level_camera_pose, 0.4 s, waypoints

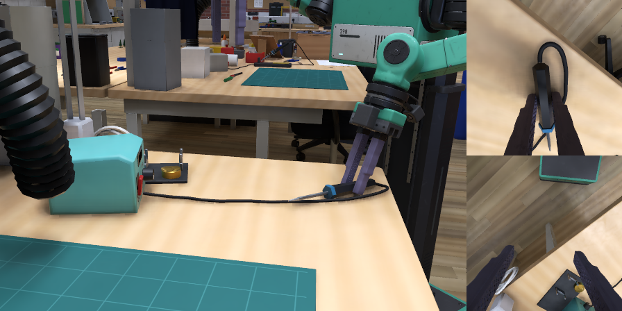R -11 59 1024, 0 100 0, 57 0 -82, 80. L 212 283 725, -30 94 -18, 52 0 -85, 19. Camera 299, 0 31 95, 100 -2 0
R497515506500600500557500418080 L553571431470594482552500415019

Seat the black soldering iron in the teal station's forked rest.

L550565430470594482552500414000
